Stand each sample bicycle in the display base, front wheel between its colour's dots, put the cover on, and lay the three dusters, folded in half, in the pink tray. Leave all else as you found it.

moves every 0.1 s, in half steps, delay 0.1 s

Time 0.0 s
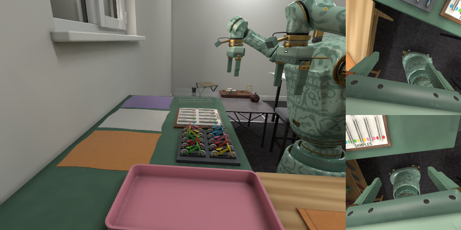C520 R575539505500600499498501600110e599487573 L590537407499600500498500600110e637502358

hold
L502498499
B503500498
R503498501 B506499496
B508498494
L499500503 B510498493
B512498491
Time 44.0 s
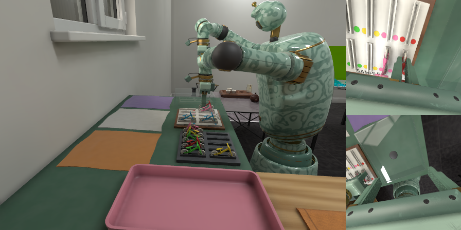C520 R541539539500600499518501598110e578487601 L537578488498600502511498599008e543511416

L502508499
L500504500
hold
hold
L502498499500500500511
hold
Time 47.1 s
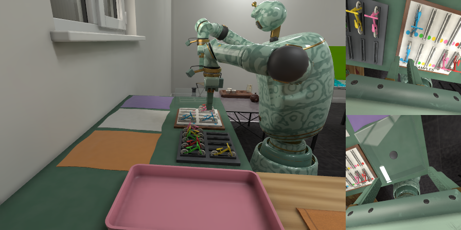C520 R541539538500600499518501598110e578487601 L536564439499600501510499600019e576515377

L497498424
L497500424
L498500426
L497500424
L497500424
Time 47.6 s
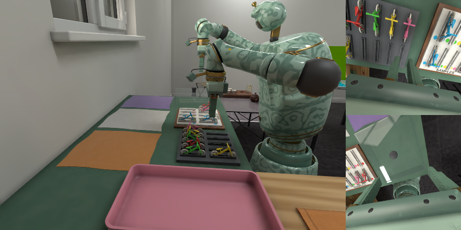C520 R541539538500600499518501598110e578487601 L535564418499600501510500600019e590521370

L497498424
L497498424
L497500424
L497500424
L497498424
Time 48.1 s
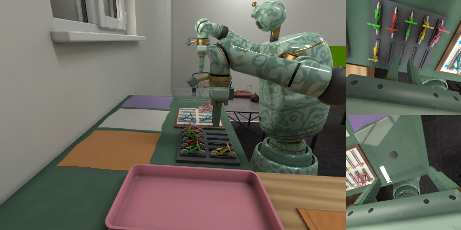C520 R541539538500600499518501598110e578487601 L535564397499600500509500600019e600525368

L497500433
L498502444e512510501
L498512459e509512500
L500520476e507508501
L501522488e507504501
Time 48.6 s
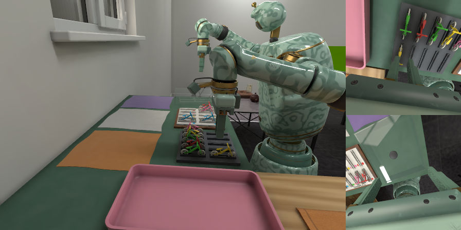C520 R541539538500600499518501598110e578488601 L535566382500600500509500600019e603527367

L501520497e504506500
L500512500
hold
hold
hold
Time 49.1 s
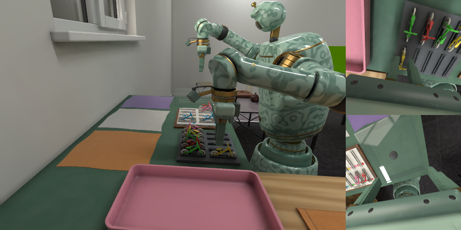C520 R541539538500600499518501598110e578488601 L535570381500600499509501600019e604528367

L501508502
L501518502498500501500
L503524501
L504528500
L503530501
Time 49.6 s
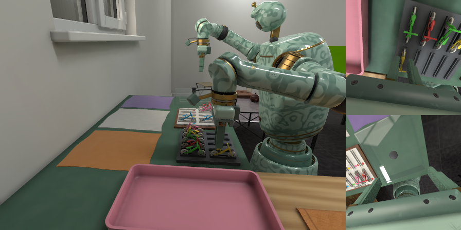C520 R541539538500600499518501598110e578488601 L535574381499600499509502600019e605529367

L501528502
L501524502
L502518499
L502510499
hold
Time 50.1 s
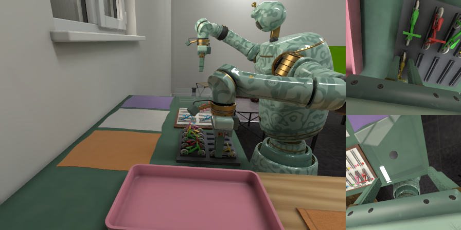C520 R541539538500600499518501598110e578488601 L535581381499600499510502600019e605529367

hold
hold
L500498500500498500497
hold
L502498499500500500497
hold
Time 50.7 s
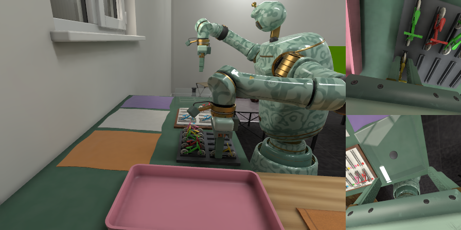C520 R541539538500600499518501598110e578488601 L535581381500600499509502600013e605529367

L501498502500500500497
hold
L500500500500500500497
L502500499
hold
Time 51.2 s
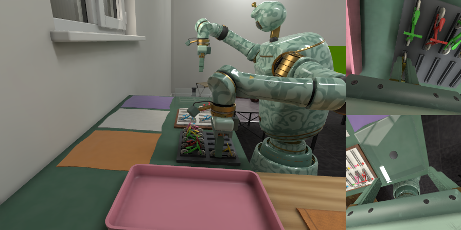C520 R541539538500600499518501598110e578488601 L535581381500600499509501600008e605529367

hold
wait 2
L502492499
L502482499
L500474500
L501470502
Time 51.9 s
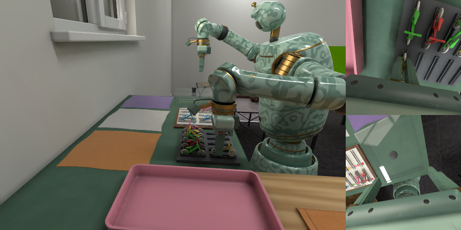C520 R541539538500600499518501598110e578488601 L535578381499600499509501600008e605529367

L501462502
L501454502
L500452504
L502454513
L503470534
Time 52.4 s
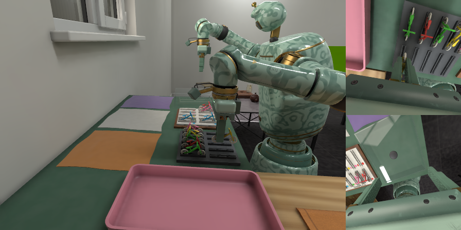C520 R541539538500600499518501598110e578488601 L535566383499600499509501600008e603527367

L503488558502500499500
L504496569
L503498572
L503498572502500499500
L503498572
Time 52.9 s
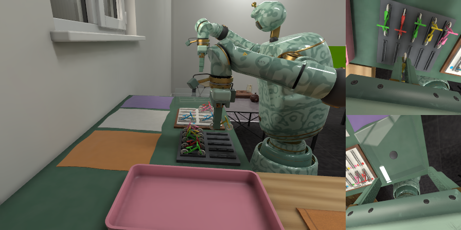C520 R541539538500600499518501598110e578488601 L535564400499600499509501600008e597524368

L505500571504502500500
L505500571
L502498570
L502498570502500499500e458480513
L503498572e457476516
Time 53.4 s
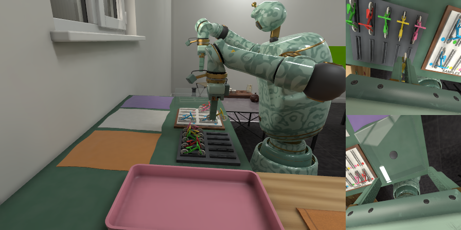C520 R541539538500600499518501598110e578487601 L535565420499600501509499600008e588521371

L505498571e456476519
L502500570e454478520
L502498570502500499500
L502498570504500500500
L503498572
